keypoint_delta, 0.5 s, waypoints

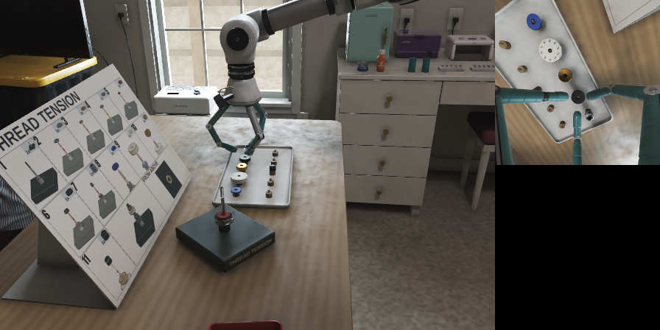R -21 478 983, 1 100 0, -41 0 91, 36, tips 0 -24 167, 21 12 168, -21 12 168. Base. Camera 494, -1 45 89, 100 3 0

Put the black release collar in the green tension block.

R500525501502500497495499503t500500500i500500500m500500500 B500500500
